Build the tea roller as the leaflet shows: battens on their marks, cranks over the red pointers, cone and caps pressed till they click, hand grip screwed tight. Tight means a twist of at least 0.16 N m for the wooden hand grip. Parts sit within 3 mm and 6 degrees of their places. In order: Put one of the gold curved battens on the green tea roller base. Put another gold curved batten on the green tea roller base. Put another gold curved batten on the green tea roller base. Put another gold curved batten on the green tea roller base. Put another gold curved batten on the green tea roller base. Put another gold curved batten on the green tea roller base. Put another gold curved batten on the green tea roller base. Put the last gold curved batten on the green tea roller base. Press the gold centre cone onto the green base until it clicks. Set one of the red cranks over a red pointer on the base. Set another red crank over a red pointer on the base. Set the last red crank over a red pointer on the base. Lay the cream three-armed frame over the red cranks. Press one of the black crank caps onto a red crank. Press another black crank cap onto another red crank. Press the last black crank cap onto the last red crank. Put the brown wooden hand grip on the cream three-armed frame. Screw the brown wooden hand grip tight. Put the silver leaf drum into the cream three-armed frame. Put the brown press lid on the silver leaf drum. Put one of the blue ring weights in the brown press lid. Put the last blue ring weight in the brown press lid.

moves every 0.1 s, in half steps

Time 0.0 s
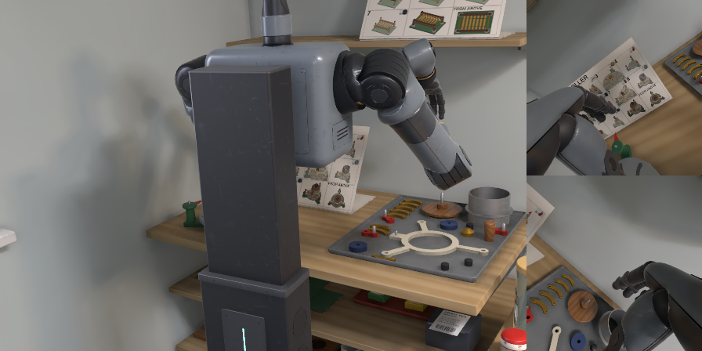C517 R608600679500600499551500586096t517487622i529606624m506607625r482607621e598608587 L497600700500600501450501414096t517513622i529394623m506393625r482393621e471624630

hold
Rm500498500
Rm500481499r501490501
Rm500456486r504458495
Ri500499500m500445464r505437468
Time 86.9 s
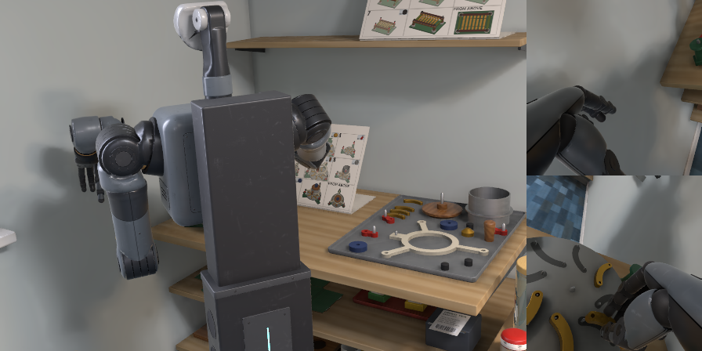C517 R463667740501600499412500453007t517534624i524557625m506557625r487542557e527617678 L378630656499600501534501406096t517513622i529394623m506393625r482393621e414654591

R495518503
R500506500501500502500
hold
hold
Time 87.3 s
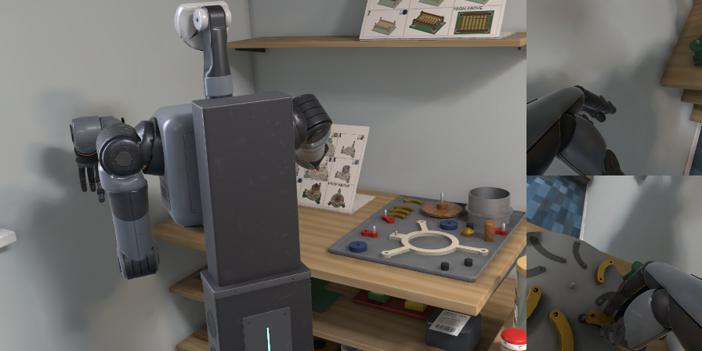C517 R463668740500600500412500453007t517534624i524557625m506557625r487542557e525617678 L378630656499600501534501406096t517513622i529394623m506393625r482393621e414654591

R500500496500498500500
R500502491500496500500
R500504491
R500506496
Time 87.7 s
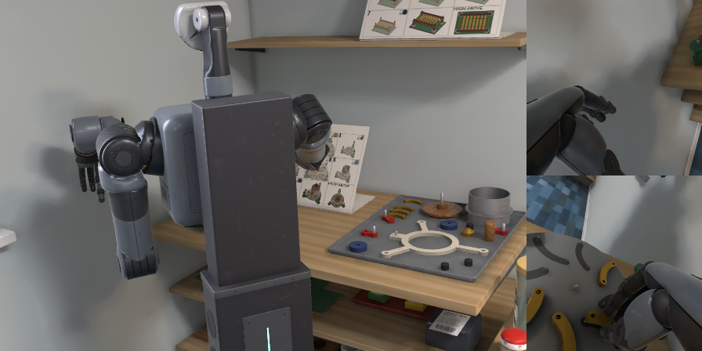C517 R463669739500600500412500452007t517534624i524557625m506557625r487542557e526618677 L378630656499600501534501406096t517513622i529394623m506393625r482393621e414654591

R499506498
R497504499
R498502501
R500500504
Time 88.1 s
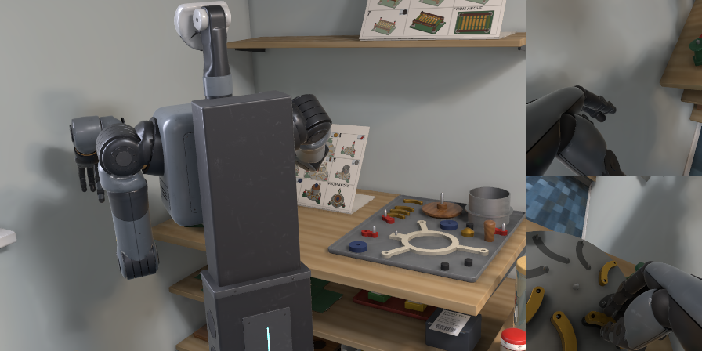C517 R463670739500600499412500452007t517534624i524557625m506557625r487542557e525618677 L378630656499600501534501406096t517513622i529394623m506393625r482393621e414654591

R504500503
R505502502
R504502498
R501502497
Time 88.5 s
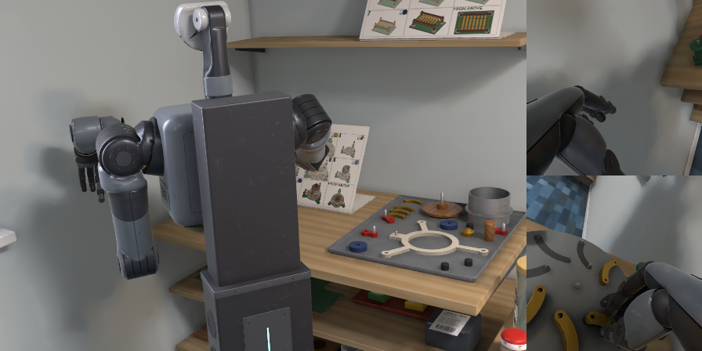C517 R463670739500600500412500452007t517534624i524558625m506557625r487542557e526618677 L378630656500600501534501406096t517513622i529394623m506393625r482393621e414654591

R500504500
R498506501
R498508501
R501508502
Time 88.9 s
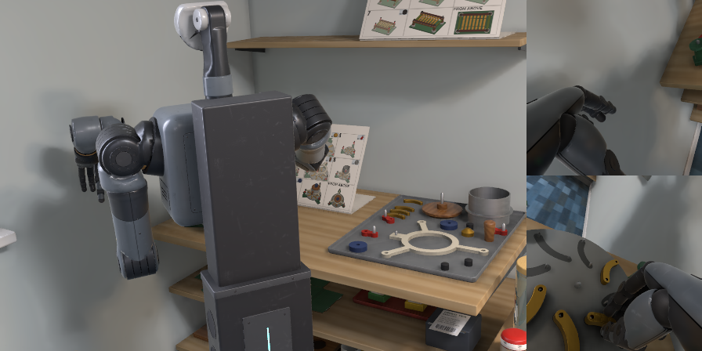C517 R463671739500600500412500452007t517534624i524558625m506558625r487542557e525618677 L378630656499600501534501406096t517513622i529394623m506393625r482393621e414654591

R501506502
Rt501512496i499492497m500494497r500501500
hold
hold
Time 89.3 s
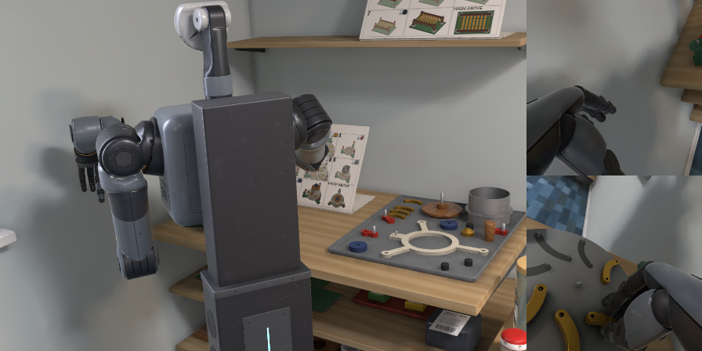C517 R463671739500600500412500452007t517534624i524558625m506558624r486543556e525618677 L378630656499600501534501406096t517513622i529394623m506393625r482393621e414654591

R498500501
R496496500
R496496502
R498496505500500500500
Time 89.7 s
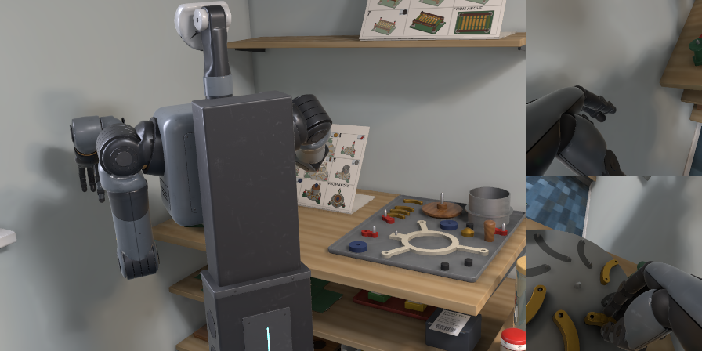C517 R463671739500600499412500452007t517534624i524558625m506558624r486543557e525618677 L378630656499600501534501406096t517513622i529394623m506393625r482393621e414654591

R503496505
R506498504
R504500500
R500500496
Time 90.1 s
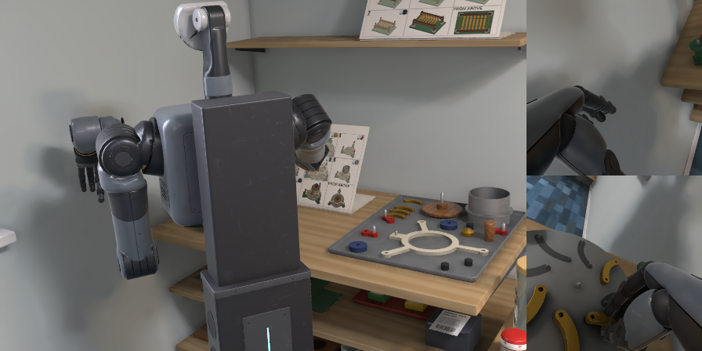C517 R463671739500600500413500452007t516534624i524558625m506558624r486543557e526618677 L378630656500600501534501406096t517513622i529394623m506393625r482393621e414654591

R496500497
R493502499
R496504502
R501506502
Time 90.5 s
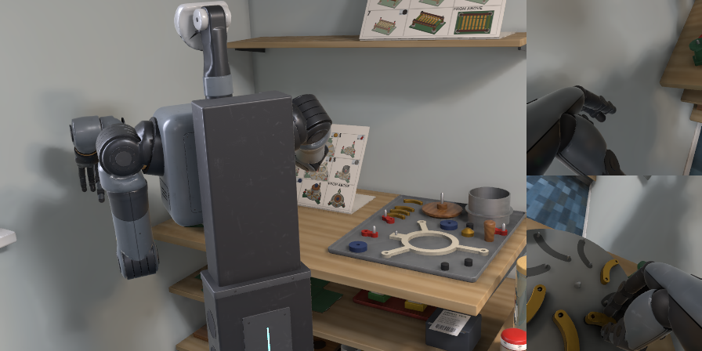C517 R463672739500600499412500452007t516534624i524557625m506558624r486543557e525618677 L378630656499600501534501406096t517513622i529394623m506393625r482393621e414654591

R501504502
R501502502
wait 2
Rt501506499i500496499m500497499
Rt499500500i500499500m500499500
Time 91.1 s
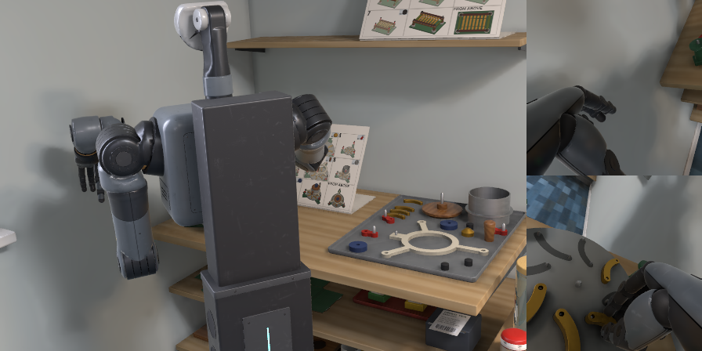C517 R463672739500600500412500452008t516533624i524557625m506558624r486543557e525618677 L378630656499600501534501406096t517513622i529394623m506393625r482393621e414654591

Rt500499500i500501500m500501500
Rt500499500i500502500m500502500
Rt500498500i500502500m500503500
Rt500497500i500503500m500503500
Rt500494500i501507500m500506500r500499504
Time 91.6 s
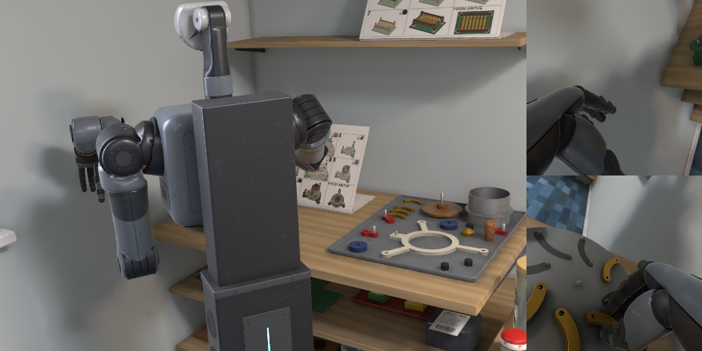C517 R463672739500600500412500452013t516531624i525560625m506561625r486543557e525618677 L378630656499600501534501406096t517513622i529394623m506393625r482393621e414654591

Rt501494500r500498506
Rt501494500i500504500r500498507
Rr500499505
R502492499t500498500r500500504
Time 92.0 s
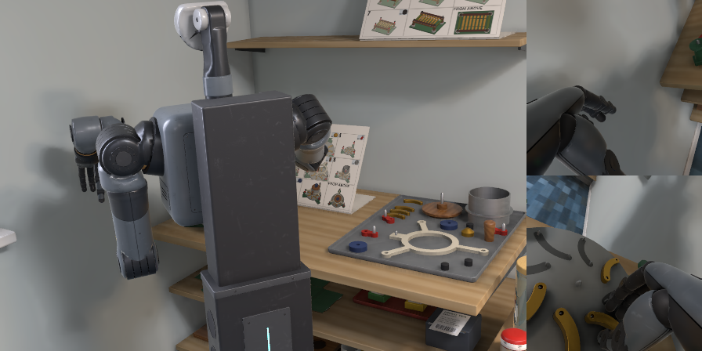C517 R463672739500600500412500452025t517525624i525566625m506566625r487540564e525618677 L378630656499600501534501406096t517513622i529394623m506393625r482393621e414654591

R502478499t500499500
R510460497t500503500r500500502
R523444493500504500500
R545436486500512500500t500503500
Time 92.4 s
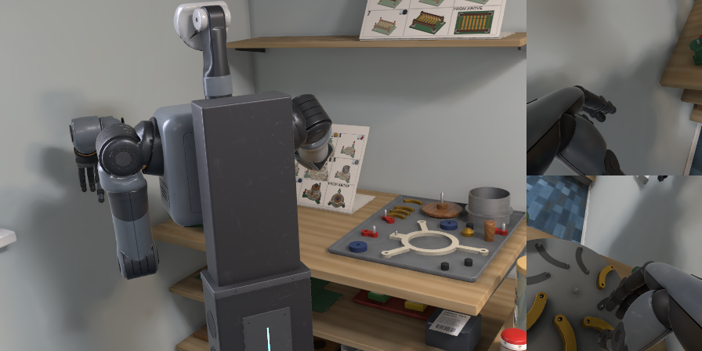C517 R465664738500600500412500453024t517526624i525566625m506566625r487540566e530618677 L378630656500600501534501406096t517513622i529394623m506393625r482393621e414654591

R565434482500522500500
R579438480499530498500
R588444479497536499500
R593448479498542501500
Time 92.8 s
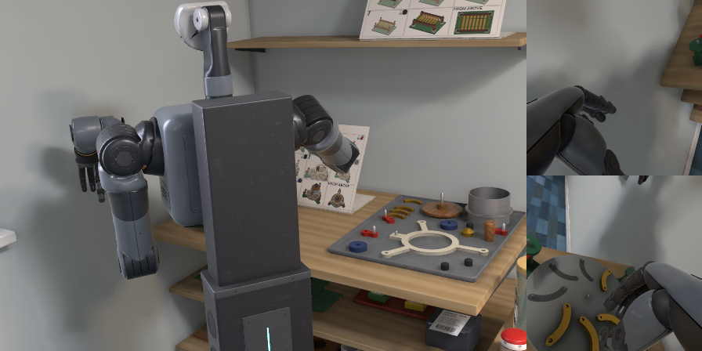C517 R482650734501600500404501473022t517527624i525566625m506566625r487540567e549619670 L378630656500600501534501406096t517513622i529394623m506393625r482393621e414654591

R593452479500546500500
R594458481500546500500
R596460482498548501500
R597464484497550499500
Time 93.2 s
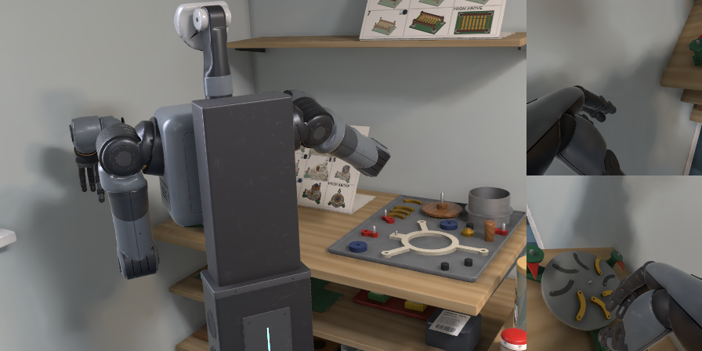C517 R503640730500600501400500509022t517527624i525566625m506566625r487540567e567619656 L378630656500600501534501406096t517513622i529394623m506393625r482393621e414654591

R599466487497552499500
R600468489499554498500
R601472491500554500500
R601476495500556500500
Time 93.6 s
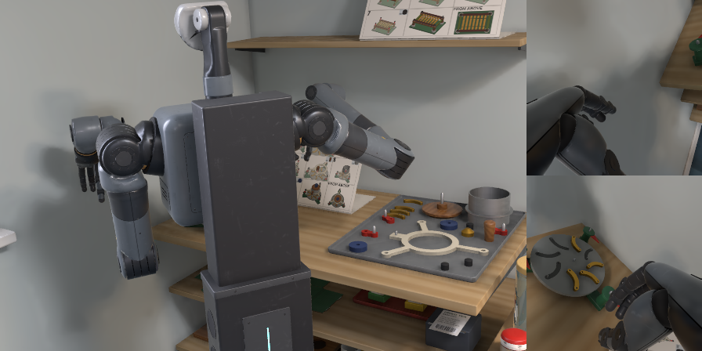C517 R525633728500600500412500548022t517527624i525566625m506566625r487540567e579617641 L378630656500600501534501406096t517513622i529394623m506393625r482393621e414654591

R602478497499558498500
R603482499499558498500
R602486502499558498500
R602490506499558498500
